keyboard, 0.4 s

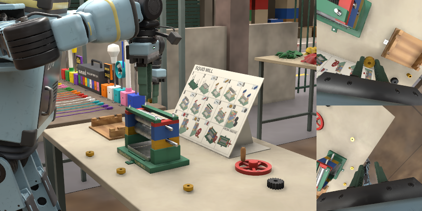R -37 229 1165, -1 100 0, -25 0 -97, 30. L -33 382 1742, -5 100 -3, -64 0 77, 29. Base. Camera 544, 0 23 97, 100 2 0

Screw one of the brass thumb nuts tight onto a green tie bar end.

L> a9 r36 s85 i2 q15 l2 x28
